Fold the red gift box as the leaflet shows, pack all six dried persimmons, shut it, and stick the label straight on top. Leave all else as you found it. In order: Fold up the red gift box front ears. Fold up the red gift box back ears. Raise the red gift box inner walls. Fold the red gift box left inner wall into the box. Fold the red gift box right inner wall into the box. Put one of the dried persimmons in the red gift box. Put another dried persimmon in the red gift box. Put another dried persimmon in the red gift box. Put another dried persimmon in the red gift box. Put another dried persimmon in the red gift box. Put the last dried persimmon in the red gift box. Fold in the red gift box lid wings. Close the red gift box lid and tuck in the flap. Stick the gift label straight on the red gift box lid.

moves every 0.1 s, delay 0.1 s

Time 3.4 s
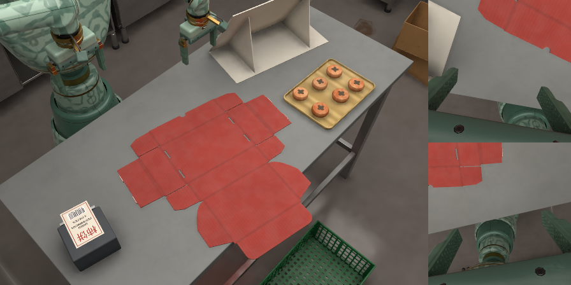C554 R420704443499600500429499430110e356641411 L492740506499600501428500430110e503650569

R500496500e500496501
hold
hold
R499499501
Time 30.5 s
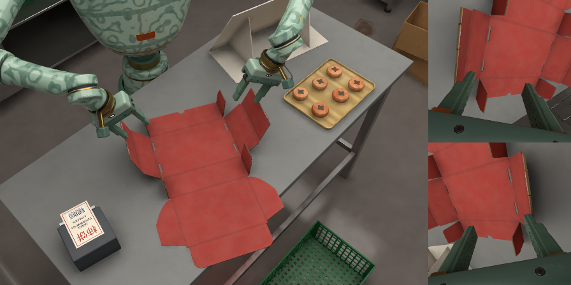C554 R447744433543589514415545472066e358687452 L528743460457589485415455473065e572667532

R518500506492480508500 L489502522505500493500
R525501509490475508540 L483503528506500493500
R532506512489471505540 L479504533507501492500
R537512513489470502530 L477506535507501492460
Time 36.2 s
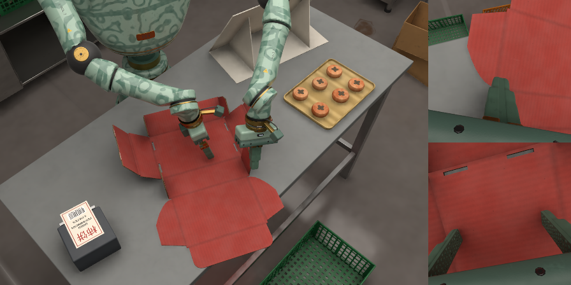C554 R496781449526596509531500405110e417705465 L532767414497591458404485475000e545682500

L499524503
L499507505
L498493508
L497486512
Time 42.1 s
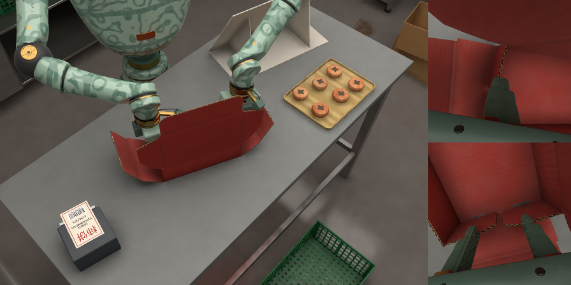C554 R459765433502600501530500404059e390693450 L520764449492596475405485472000e560673513

hold
hold
L501489504501499501500
L503477510501498502500e510482510
L508465516501498504500
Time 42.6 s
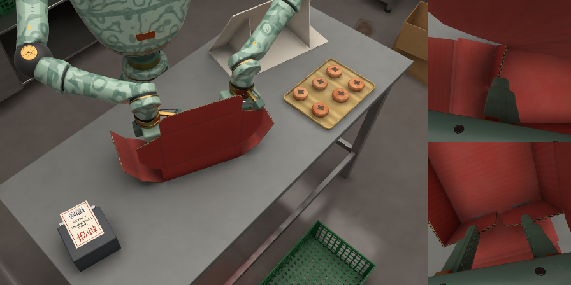C554 R459765433502600501529500404059e390693450 L520763449492597475406484471000e560672513

L515462520501498506500
L529473523498499511500
L541489524496501515500
L549499525495503516500
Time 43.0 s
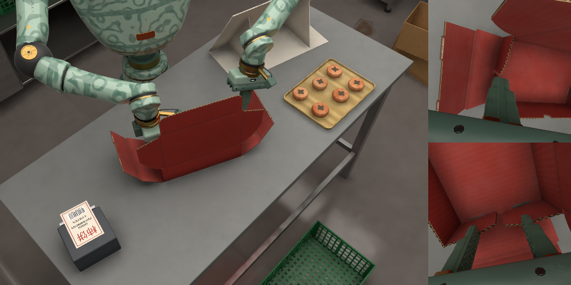C554 R459765433502600501529500404059e391693450 L526749457483595474408476469000e569665526

L550503524494504516515
L548510522494504517500
L543518519493504518500
L528532511492504519500
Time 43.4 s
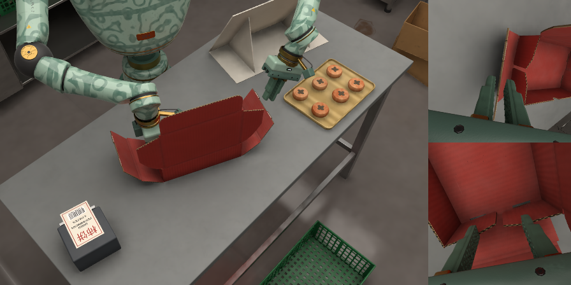C554 R459765433502600501529500404059e390693450 L546750467460586468416452476015e576670548

L509543502492503518510
L486537493493503515500e487543487
L471522487495503512500e487537490
L466507486497501507500e491524495
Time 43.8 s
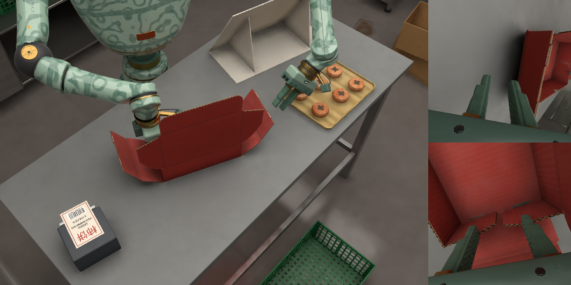C554 R459765433502600501529500404059e390693450 L552765469439570462430430486025e573685548

L468497487499500502505e496511499
L472487488501499498500e501497501
L474482489502499495505
L475482488503499492500
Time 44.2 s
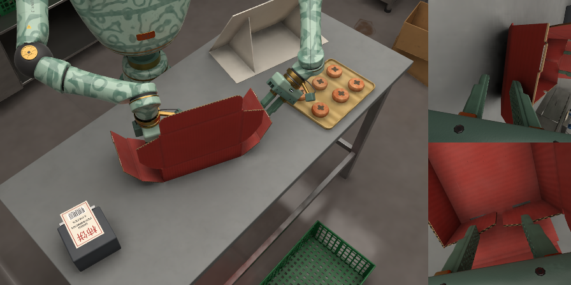C554 R459765433502600501529500404059e390693450 L539764464435566462433427487030e571691547

L475487489504498490510
L476492489505498489500
L477495491504498489510
L482498492503498488500
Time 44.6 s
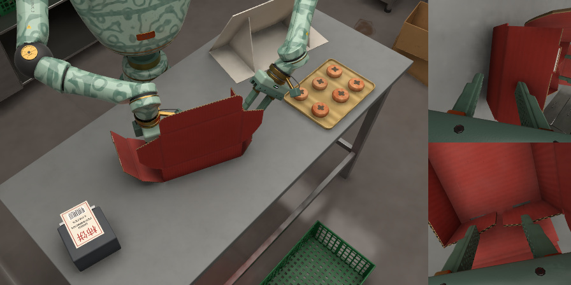C554 R459765433502600501529500404059e391693450 L529759460446576464424437482045e572684543

L487501493502497486509
L489505493500496483500
L488508492498496482500
L488511491497495481500
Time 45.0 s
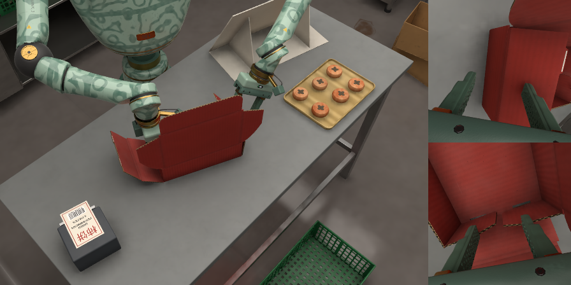C554 R459765433502600501529500404059e390693450 L522759457464586464414454477064e571679535

L489513491496495481500
L492516491495494481500
L495520492494493481494
L498523493494492482500
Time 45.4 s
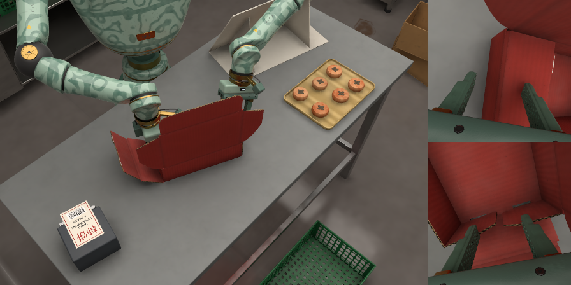C554 R459765433502600501529500404059e391693450 L518763454490590457407477473064e566683526

L500524494494493483492
L501522495495494487500e482520487
L503519497497496492494
L504512499499498496500
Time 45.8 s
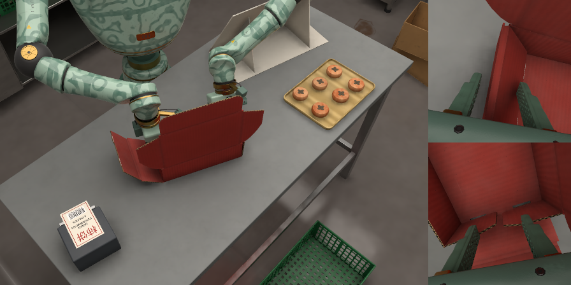C554 R459765433502600501529500404059e391693450 L516772452514585449406495465050e558692520

L505505501500499498482
L504500501
L504498501501500500473
L503498500
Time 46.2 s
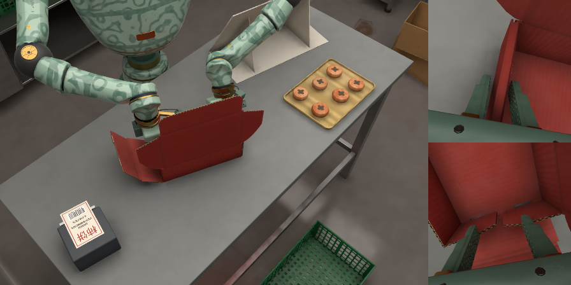C554 R459765433502600501529500404059e390693450 L518775452518583448407498464027e557694519

L501499500500500500500
hold
hold
hold
L501500500500500502507
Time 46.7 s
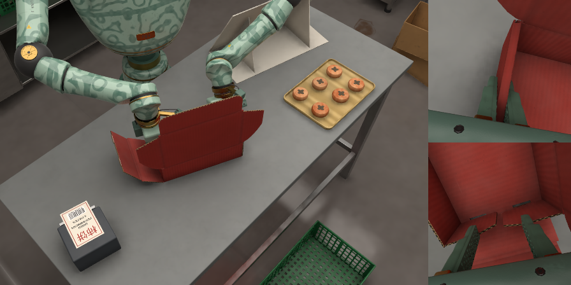C554 R459765433502600501529500404059e391693450 L518774452520584449407500464009e557694519

L501502500
L501505500
L501506500
L501508500500500501507
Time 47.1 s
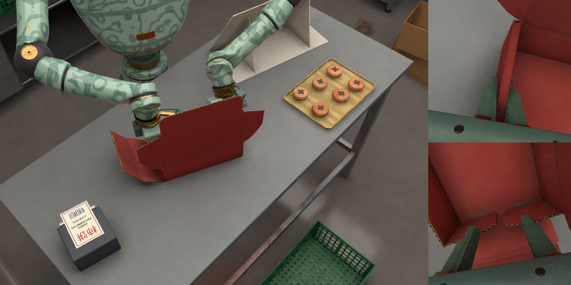C554 R459765433502600501529500404059e391693450 L518775452519584448407499464009e557694519

L501511500
L500512500500500501507
L500512500
L500511500
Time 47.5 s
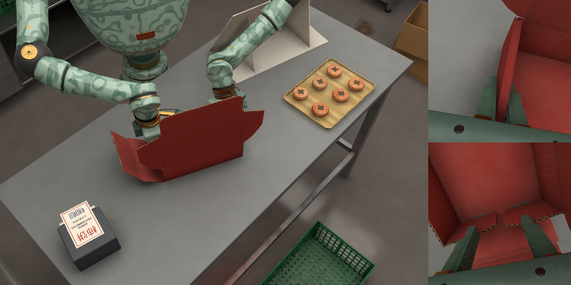C554 R459765433502600501529500404059e391693450 L518776452520583448407499464009e557695520

L500510500501500502500
L500510500
L500511500
L500512500
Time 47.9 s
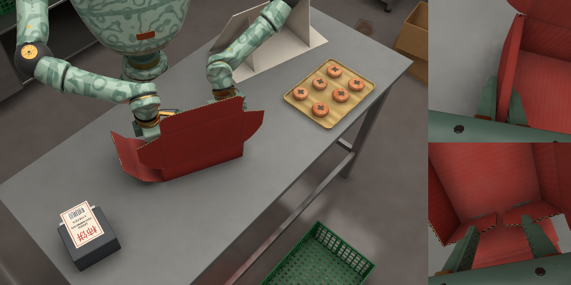C554 R459765433502600501529500404059e391693450 L518777452520583448407499464009e556696519

L500513500
L500513500
L500513499
L500513499499500500507
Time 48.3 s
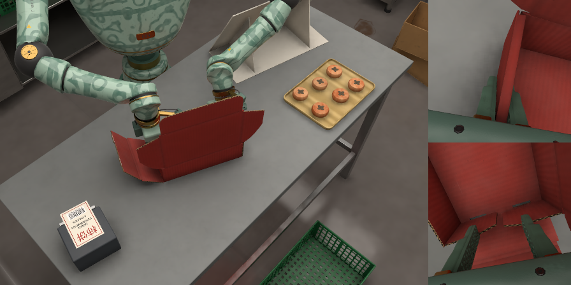C554 R459765433502600501529500404059e391693450 L518778452519584449407499464010e556696519

L500514499
L500514499
R501501498500500500500 L501501498500500500500
L501500498499500500500
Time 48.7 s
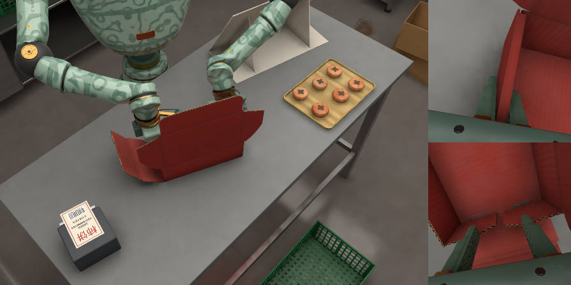C554 R459765433502600501529500404059e391693450 L518779452519585450407499464010e556696519

hold
L499501501
hold
hold
